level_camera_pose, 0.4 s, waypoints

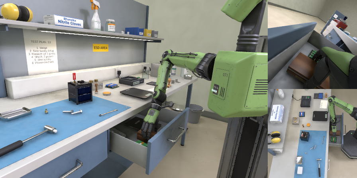R 122 486 831, 3 100 -4, -57 -2 -82, 84, tips 15 -3 124, 21 96 126, 4 96 125, -12 97 122. Camera 532, 1 26 96, 100 -4 0
R531621458503600496443498418084t500500500i500500500m500500500r500500500

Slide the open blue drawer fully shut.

R530596457503600496443499418084
